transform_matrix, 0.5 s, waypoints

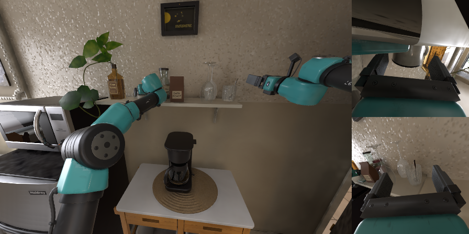R 687 -316 1547, 89 39 22, 40 -91 0, 94. L 803 300 1461, 76 56 -34, -59 81 0, 94. Camera 63 10 1546, 95 10 -31, 11 -99 0
right matrix: -0.200 0.405 0.892 0.687 -0.091 -0.914 0.394 -0.316 0.976 -0.003 0.220 1.547; gripper: 0.094
left matrix: -0.279 -0.590 0.757 0.803 -0.199 0.807 0.556 0.300 -0.939 0.004 -0.343 1.461; gripper: 0.094

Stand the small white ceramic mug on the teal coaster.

right matrix: -0.200 0.406 0.892 0.687 -0.091 -0.914 0.395 -0.316 0.976 -0.003 0.220 1.547
left matrix: -0.277 -0.591 0.758 0.828 -0.197 0.807 0.557 0.319 -0.941 0.004 -0.340 1.457
